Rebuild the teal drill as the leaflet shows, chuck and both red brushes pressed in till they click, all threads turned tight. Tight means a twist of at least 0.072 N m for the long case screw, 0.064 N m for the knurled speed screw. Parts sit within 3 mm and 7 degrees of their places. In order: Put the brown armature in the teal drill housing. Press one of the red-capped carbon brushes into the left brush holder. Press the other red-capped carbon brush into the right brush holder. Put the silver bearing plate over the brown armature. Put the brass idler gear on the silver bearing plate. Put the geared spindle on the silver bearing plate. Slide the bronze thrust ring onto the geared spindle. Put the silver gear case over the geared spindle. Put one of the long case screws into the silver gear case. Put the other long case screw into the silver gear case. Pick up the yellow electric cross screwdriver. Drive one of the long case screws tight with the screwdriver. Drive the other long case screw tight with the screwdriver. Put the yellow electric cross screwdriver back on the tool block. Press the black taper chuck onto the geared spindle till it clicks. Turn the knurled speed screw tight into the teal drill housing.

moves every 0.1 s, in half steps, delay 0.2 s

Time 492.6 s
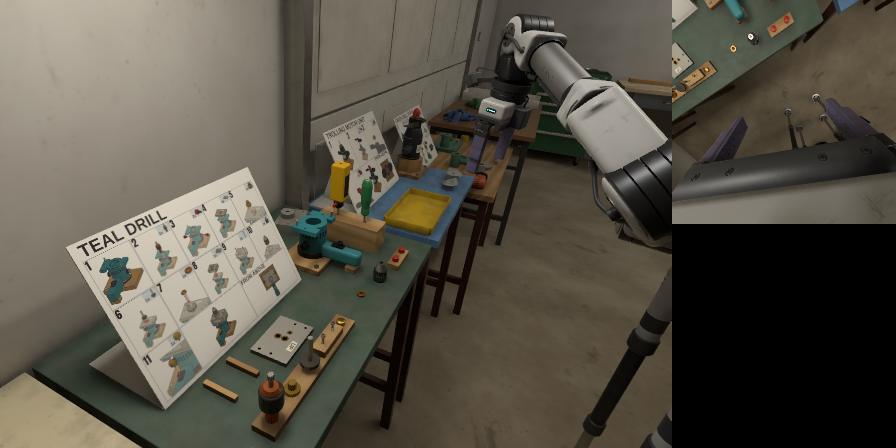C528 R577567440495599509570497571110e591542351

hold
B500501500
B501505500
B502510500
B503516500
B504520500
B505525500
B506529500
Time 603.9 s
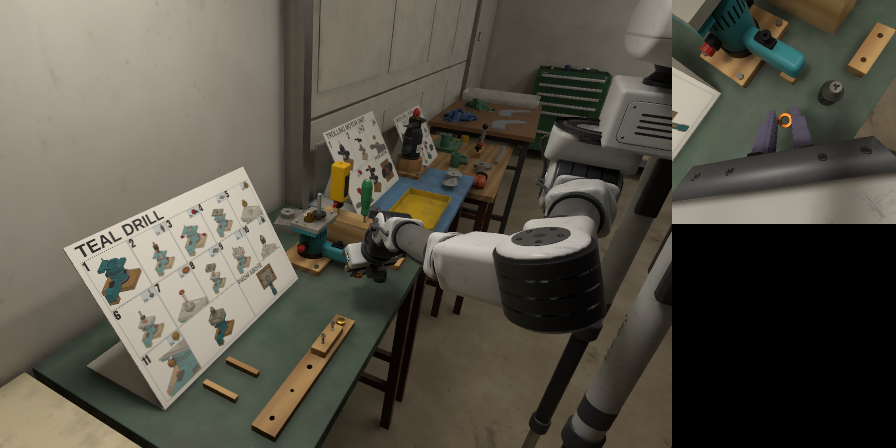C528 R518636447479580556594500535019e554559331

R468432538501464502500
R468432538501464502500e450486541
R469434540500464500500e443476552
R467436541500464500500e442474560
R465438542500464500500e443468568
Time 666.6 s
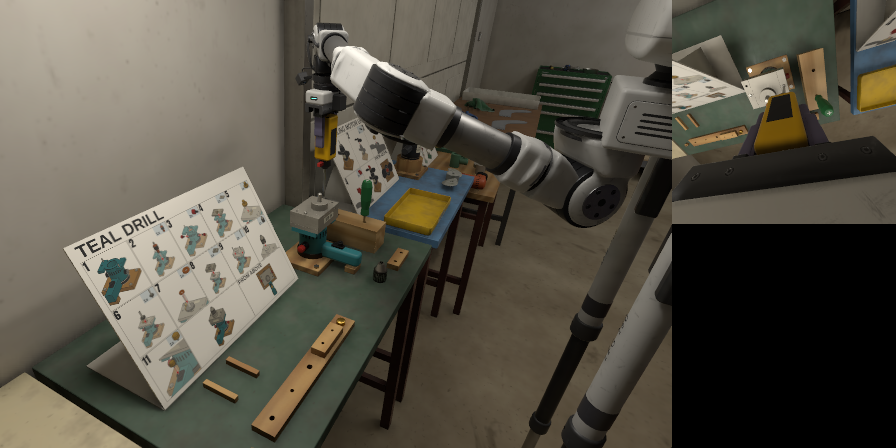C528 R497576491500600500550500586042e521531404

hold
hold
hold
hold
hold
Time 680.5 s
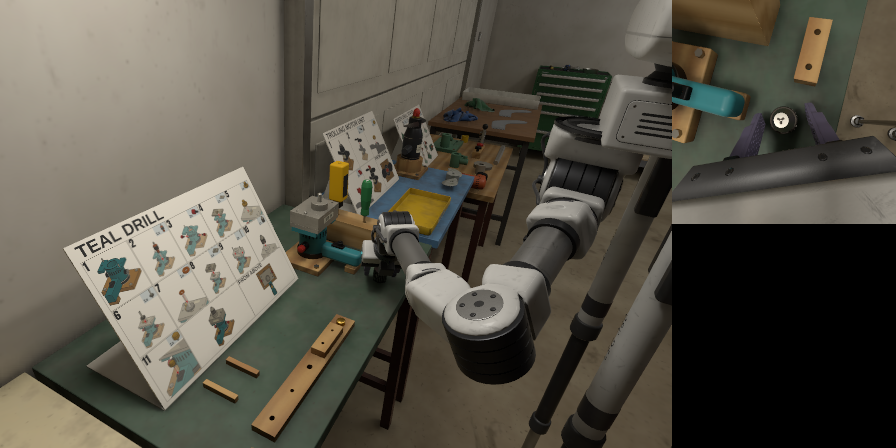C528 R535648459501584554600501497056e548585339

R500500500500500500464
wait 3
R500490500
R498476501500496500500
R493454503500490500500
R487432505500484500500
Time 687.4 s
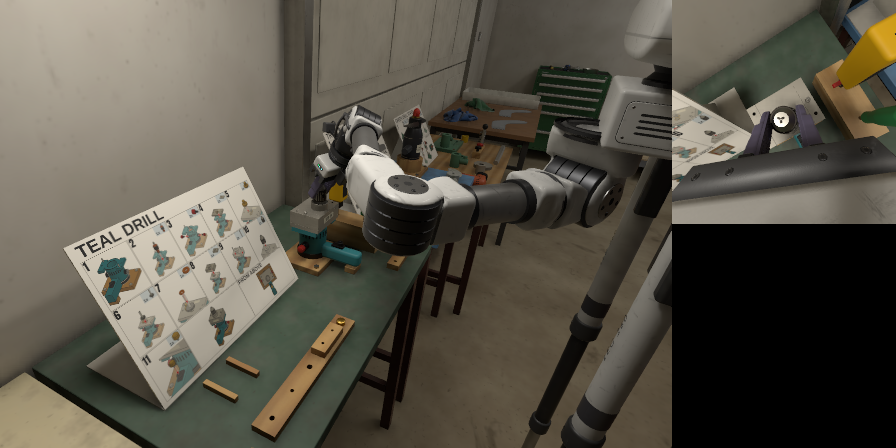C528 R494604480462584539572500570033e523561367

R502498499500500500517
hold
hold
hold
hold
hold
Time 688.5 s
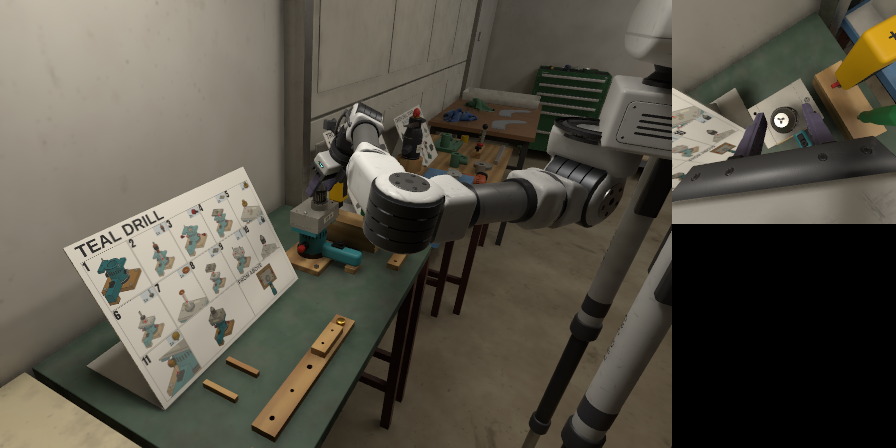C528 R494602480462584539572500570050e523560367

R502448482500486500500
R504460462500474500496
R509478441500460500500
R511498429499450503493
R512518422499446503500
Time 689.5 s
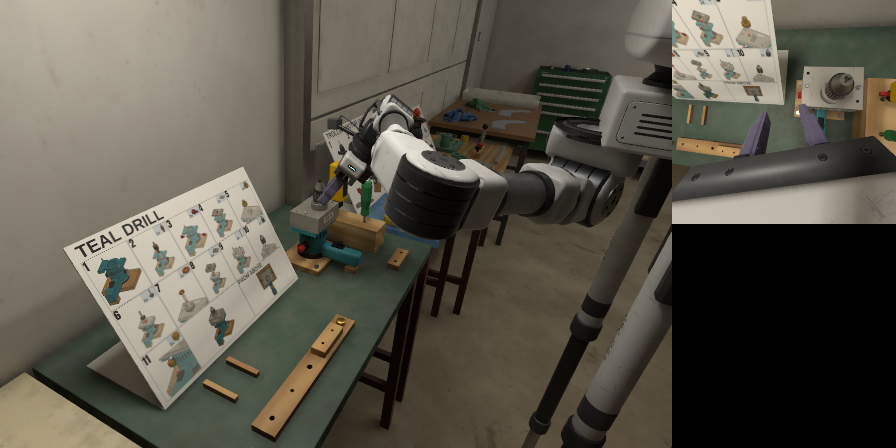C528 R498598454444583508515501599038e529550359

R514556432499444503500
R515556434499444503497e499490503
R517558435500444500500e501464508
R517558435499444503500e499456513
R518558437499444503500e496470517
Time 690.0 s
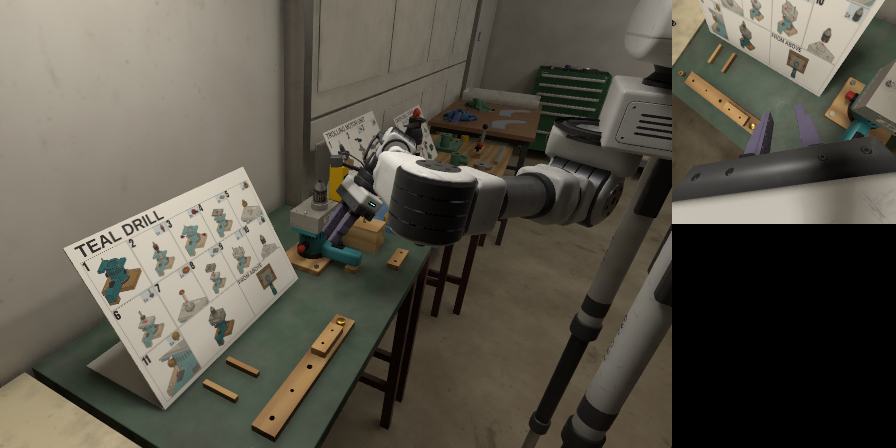C528 R502612435447582479464501593032e529552358

R517558440500444500497e495504509
R519560439500444500500
R518562441501448502500
R517562446499456503500
R515556456498468501500
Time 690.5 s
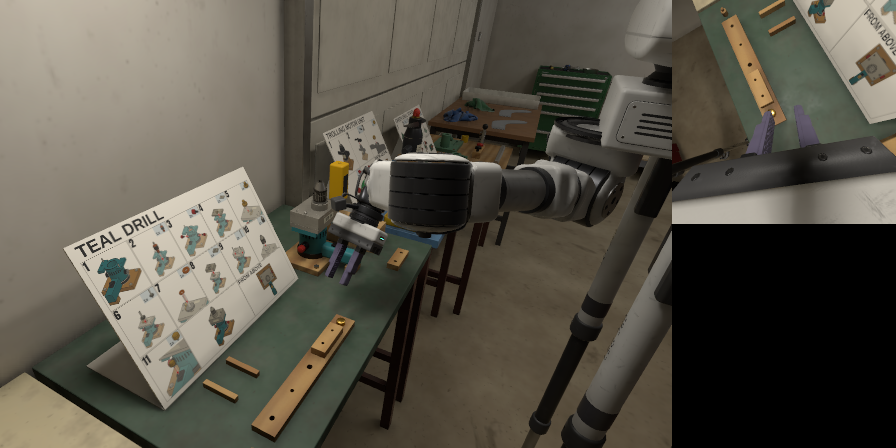C528 R506628418463581455423500564029e529549360

R511542468500482500500
R505524481500492500500
hold
R500502500
hold
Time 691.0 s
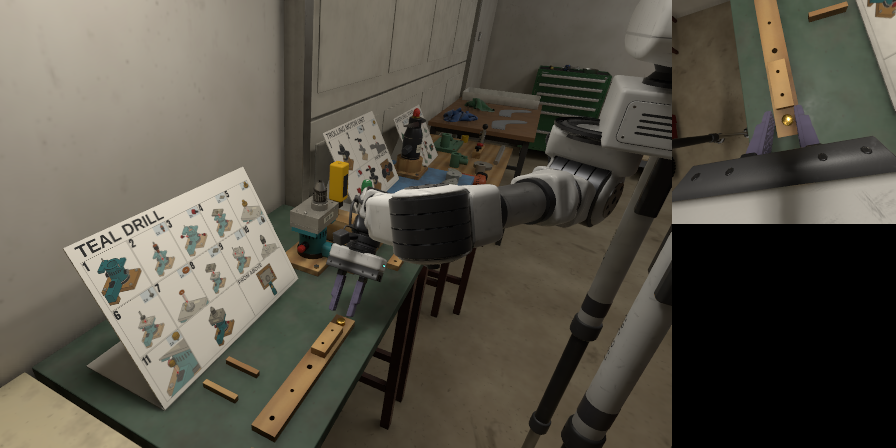C528 R509639409473581448411500546029e530558356

R500500500
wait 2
R500506500
R500514500
R498524501
R498530501
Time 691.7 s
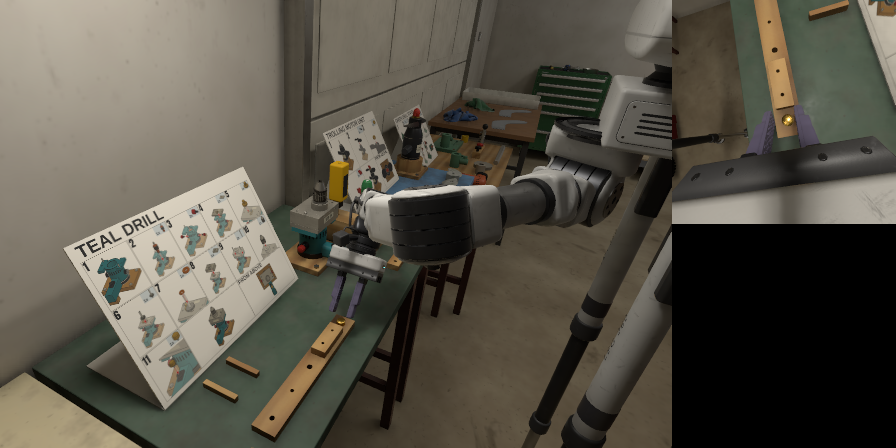C528 R509640409473581448411500546029e530558356

R500526500
R498516501
R500508500
hold
hold
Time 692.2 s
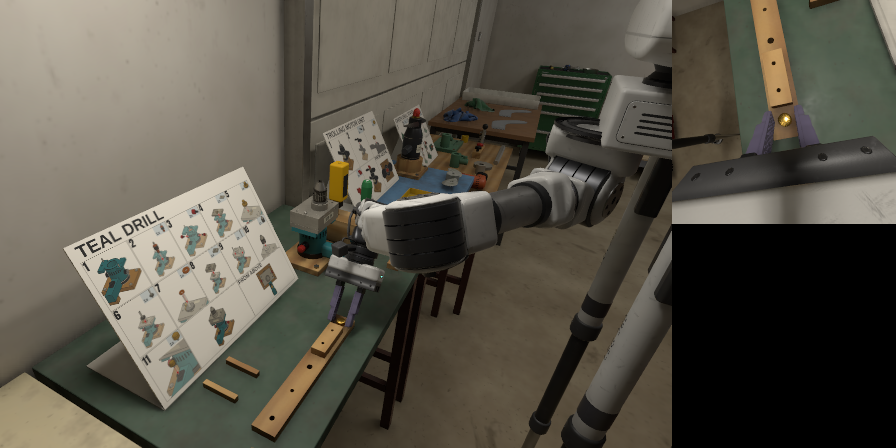C528 R508646409473581448411500546029e529562357

R500500500502500499471
hold
R500500500500500500500
hold
hold
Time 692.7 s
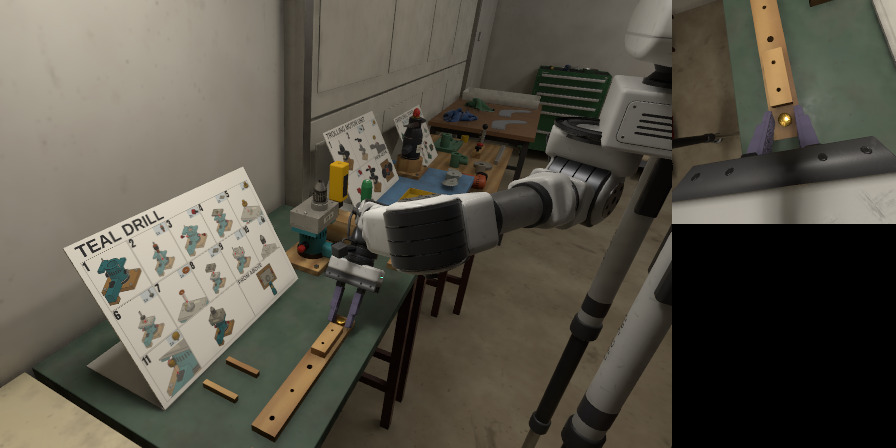C528 R508646409473581448411500546021e529562357

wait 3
R500492500
R501480502500502500500
R499466509500508500500
R497454520500518500500
R495452536500530500500
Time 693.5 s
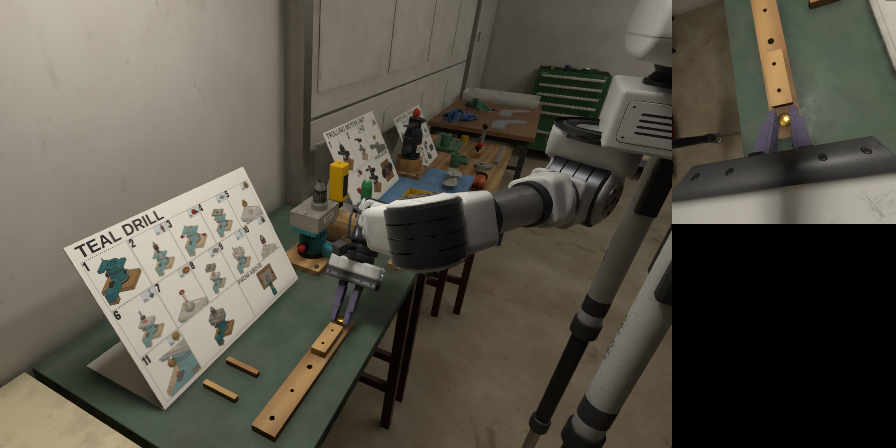C528 R509644410473581448412500547017e529561357

R495456552500542500500
R495462564500550500500
R494468573500552500500
R495474575500552500500
R496478577500554500500
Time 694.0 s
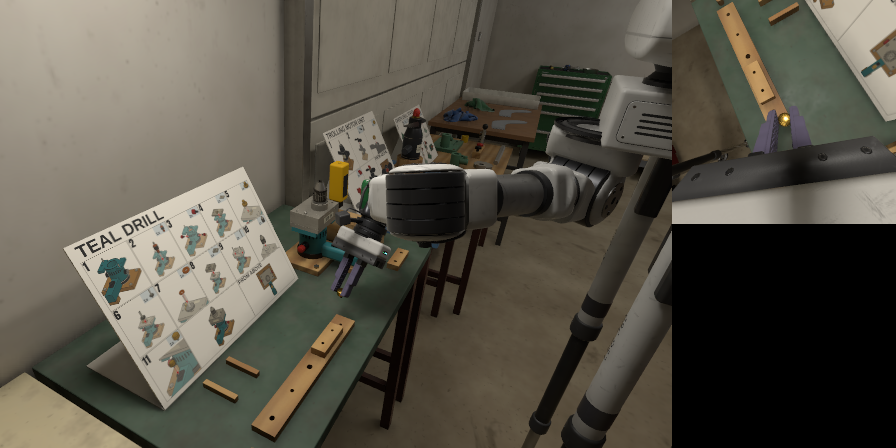C528 R508633421458581459430500571017e528552360

R497480579500554500500
R497482581502552499500
R497486581502552499500
R497488581502554499500
R500492582501554502500
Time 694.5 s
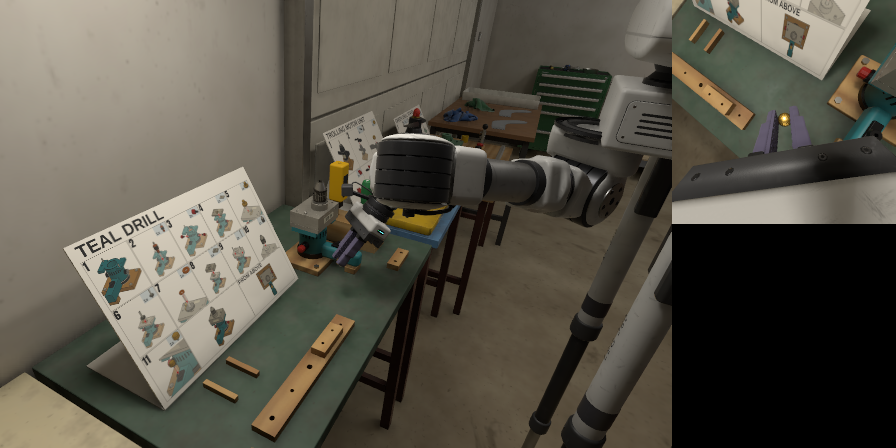C528 R507627441444581483472500596017e525546368

R502496581501552502500e492490524
R502500581502548499500
R501504575502542499500
R502508559502528499500
R500508539500516500500
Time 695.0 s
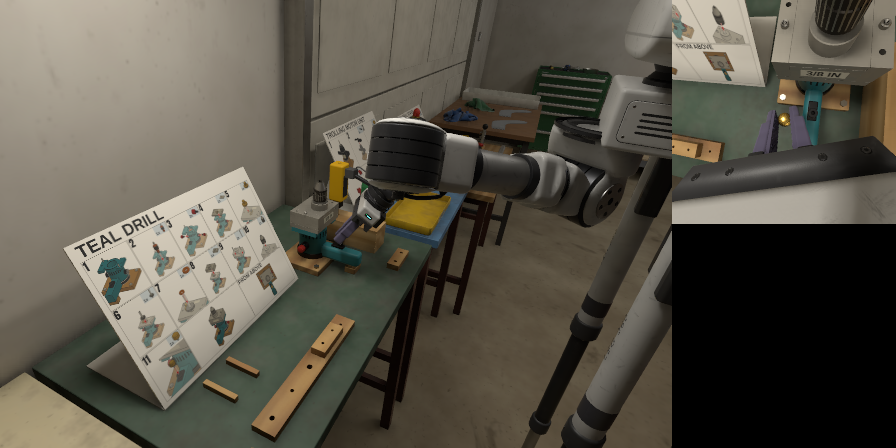C528 R507625463442581511519500598017e523544374

R501504519
R500500506500502500500
hold
hold
hold
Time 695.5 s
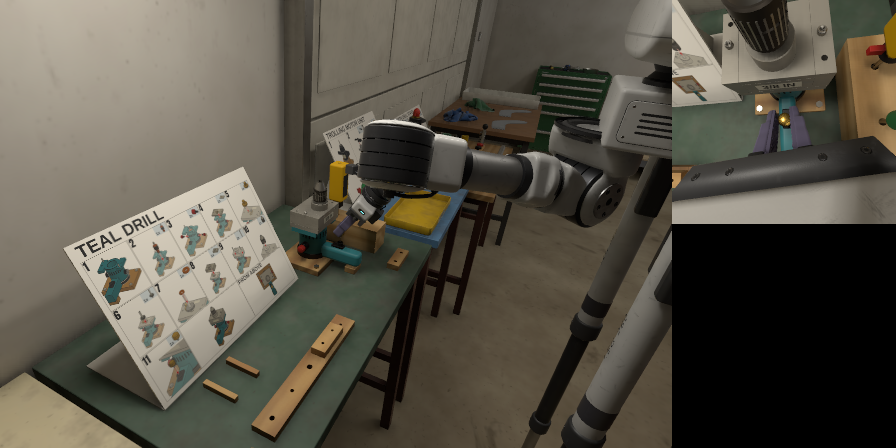C528 R508626473445581520534500594017e521545379

R499502498
R499506498501500497500
R500508500
R500510500
R500512500
R500512500
R502512499
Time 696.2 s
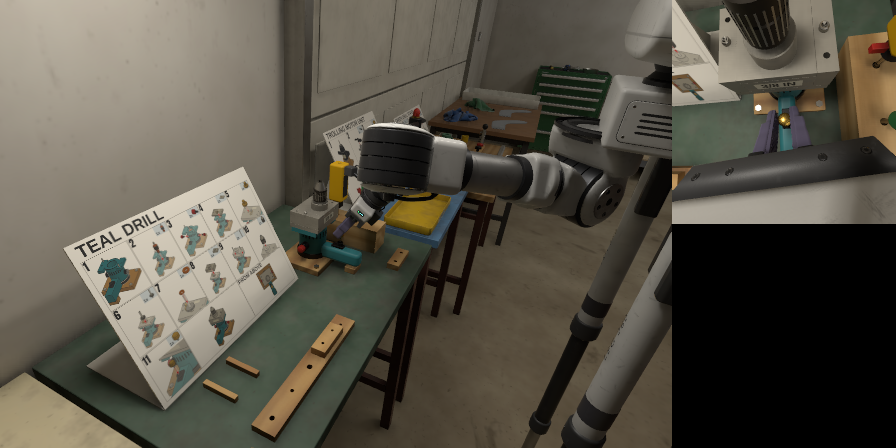C528 R508628472446582520534499594017e521546378

R502510499
R500510500
hold
hold
hold
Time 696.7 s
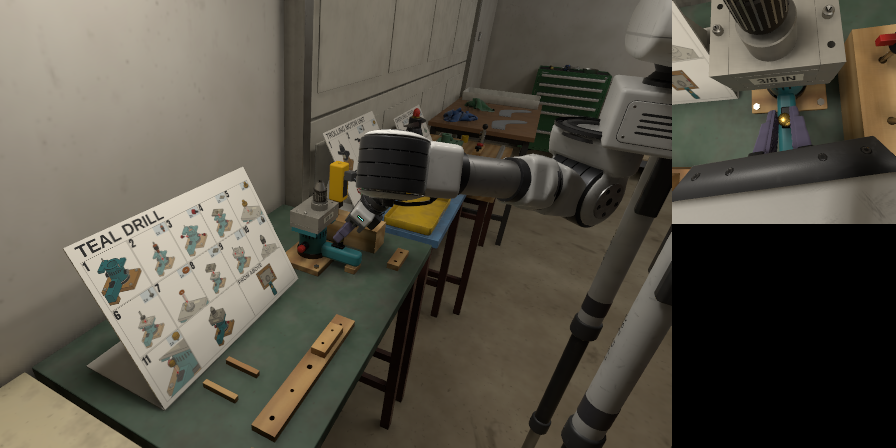C528 R508631472446582520534499594017e520549379

hold
R500500500500500500500
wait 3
R499500503500500500510
R499500503500500500503
R504504500
R518508497
R525512497
R518508502
R497504510
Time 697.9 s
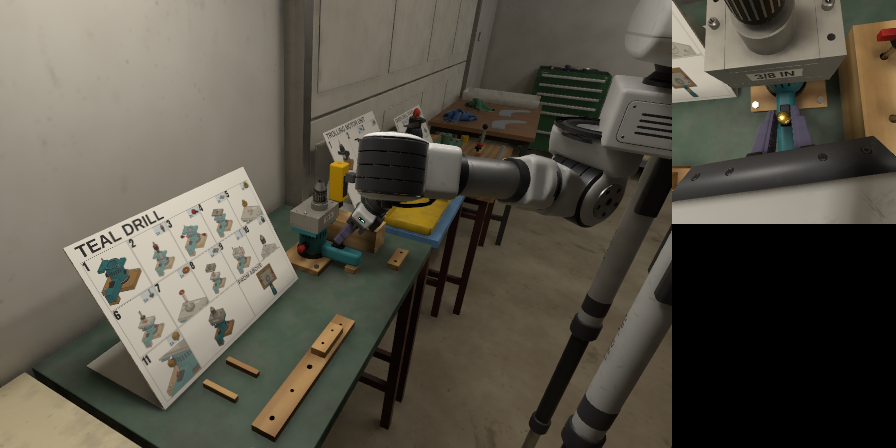C528 R509632472446582520534500594020e520549379

R471502518
R458500519
R470500505
R499500492
R532500483500500500500
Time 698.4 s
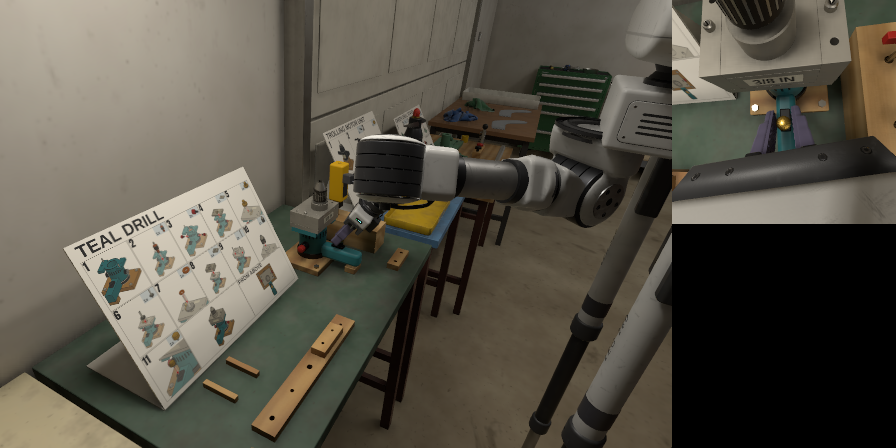C528 R506633473445582519533500594021e519551380

R544500487e501496502
R530500499
R499500513
R468500521
R456500519
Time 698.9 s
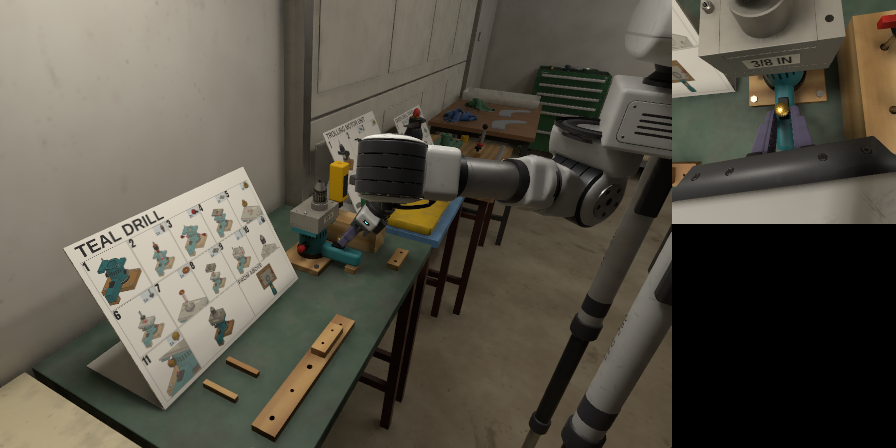C528 R511633471446582519533500594021e520550379

R470500505
R499500492
R530498484
R542500488
R530500501
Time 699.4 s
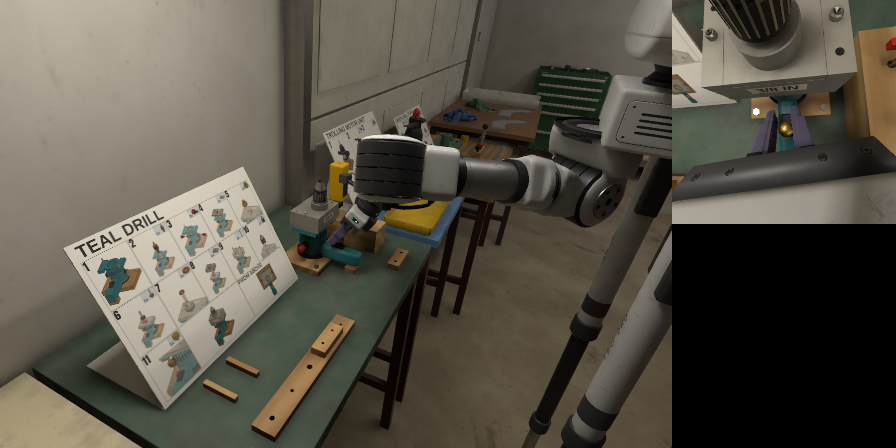C528 R506633473446582519534500594020e520550379

R501500513e496496517
R468500521
R456500519
R470500505
R499500492
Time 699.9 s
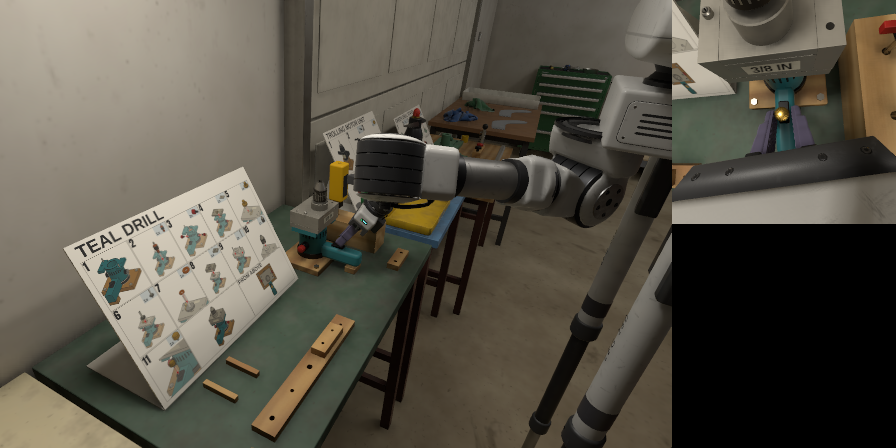C528 R508633472446582519533500594022e519550380

R530498484
R544500487
R530500501
R499500513
R468500521e496494517
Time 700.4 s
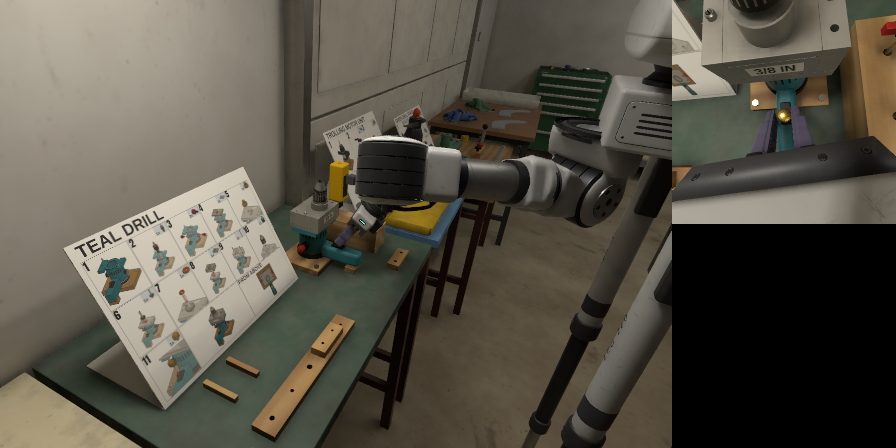C528 R510633471446582520534500594020e520551379

R456500519
R470500505
R499500492
R530498484
R542500486
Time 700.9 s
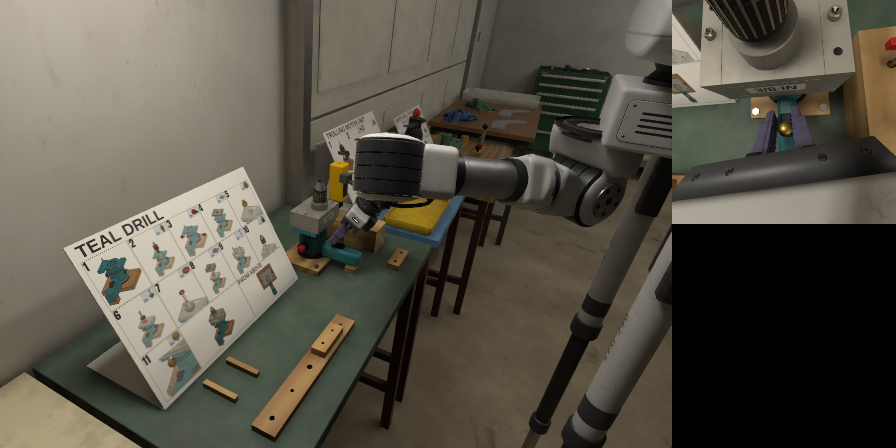C528 R505633473446582519533500594020e519550380

R530500499
R501500514
R468500521
R456500519
R470500505e503494497
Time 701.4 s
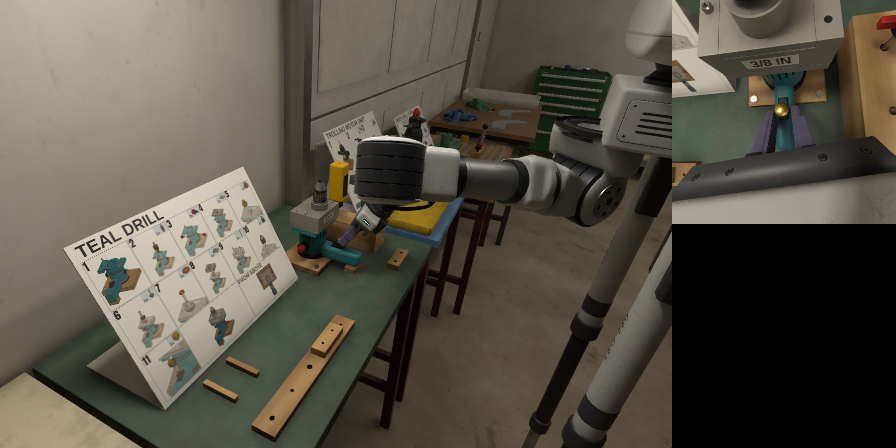C528 R511633472446582519533500594021e519551380

R499500492e505492491
R531500481
R542500486
R530500501
R501500514
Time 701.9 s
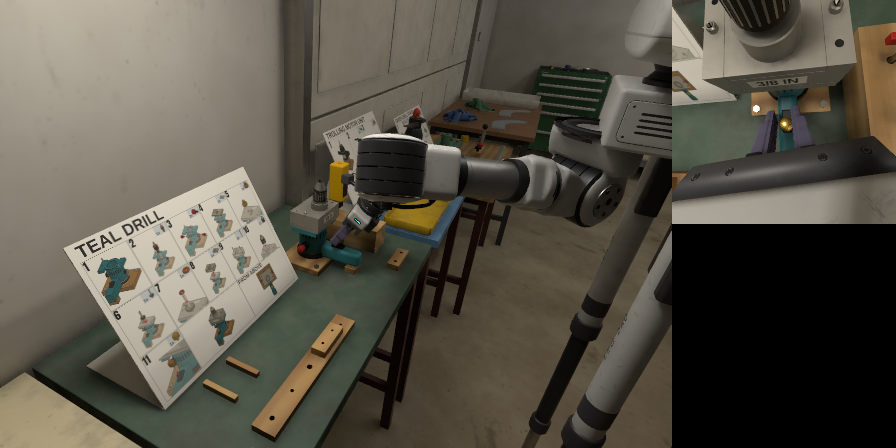C528 R508633472446582520534500594020e520550379

R468500521
R456500519
R468500506
R495500493
R528500485e505494490
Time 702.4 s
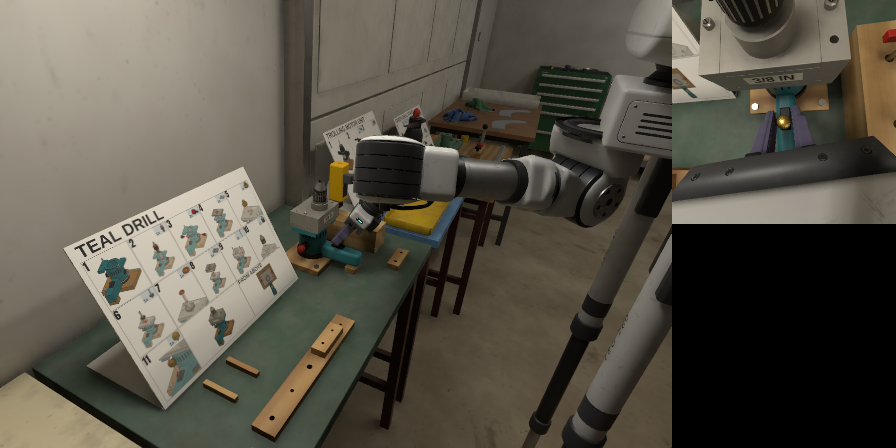C528 R507633473446582518533500594021e519551380

R542498488e501494497
R530498499
R501500513
R468502521
R456500519
